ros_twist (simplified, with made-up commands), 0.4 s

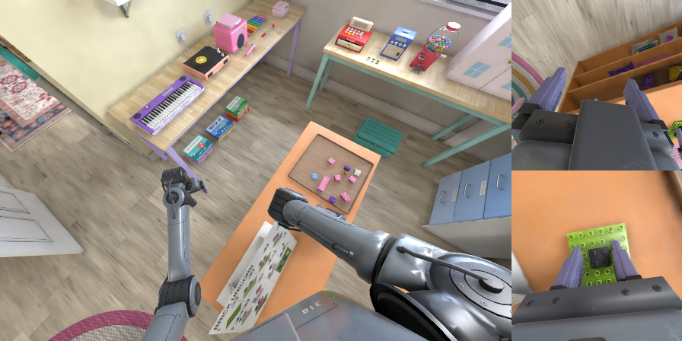R 236 -333 807, 48 14 -86, 28 -96 0, 45. L 529 155 959, 0 0 -100, 0 -100 0, 94. Base. Camera 214 -23 1731, 37 -16 -92, -39 -92 0

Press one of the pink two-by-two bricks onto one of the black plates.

right_twist: {linear: {x: 0.050, y: -0.099, z: 0.047}, angular: {x: 0.00, y: 0.00, z: 0.00}}
right_gripper: {position: 0.045}
left_twist: {linear: {x: 0.000, y: 0.000, z: 0.000}, angular: {x: 0.00, y: 0.00, z: 0.00}}
left_gripper: {position: 0.094}
cmd_vel: {linear: {x: 0.000, y: 0.000}, angular: {z: 0.000}}
